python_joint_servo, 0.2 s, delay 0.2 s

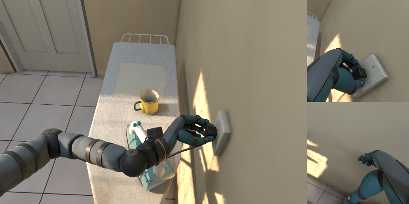R joints 154 6 -96 62 -65 100 -123, 382 21 1422, 0 0 -100, 100 0 0, 96, tips 15 -12 123, 21 106 124, 4 106 125, -13 107 122, -28 104 102. L joints 21 57 -14 108 -9 -67 149, 559 438 1155, 98 2 -19, 2 -100 -1, 22, tips 14 -31 124, 20 -68 125, 4 -68 125, -12 -61 122, -28 -64 109. Torso joints 802. Camera 404 78 1653, 0 68 -73, 100 3 4
right.servo_j([2.688, 0.111, -1.679, 1.084, -1.131, 1.740, -2.155])
right.gripper.move(0.096)
right.move_thumb(0.015, -0.012, 0.123)
right.move_index(0.021, 0.106, 0.124)
right.move_middle(0.004, 0.106, 0.125)
right.move_ring(-0.013, 0.107, 0.122)
right.move_little(-0.028, 0.104, 0.102)
left.servo_j([0.363, 1.000, -0.240, 1.891, -0.165, -1.175, 2.606])
left.gripper.move(0.022)
left.move_thumb(0.014, -0.031, 0.124)
left.move_index(0.020, -0.068, 0.125)
left.move_middle(0.004, -0.068, 0.125)
left.move_ring(-0.012, -0.061, 0.122)
left.move_little(-0.028, -0.064, 0.109)
torso.move(0.802)

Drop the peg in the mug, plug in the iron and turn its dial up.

right.servo_j([2.686, 0.112, -1.681, 1.084, -1.132, 1.739, -2.157])
left.servo_j([0.358, 1.002, -0.238, 1.892, -0.166, -1.173, 2.607])
left.gripper.move(0.026)
left.move_thumb(0.014, -0.029, 0.124)
left.move_index(0.020, -0.071, 0.126)
left.move_middle(0.004, -0.071, 0.126)
left.move_ring(-0.012, -0.063, 0.122)
left.move_little(-0.028, -0.067, 0.109)
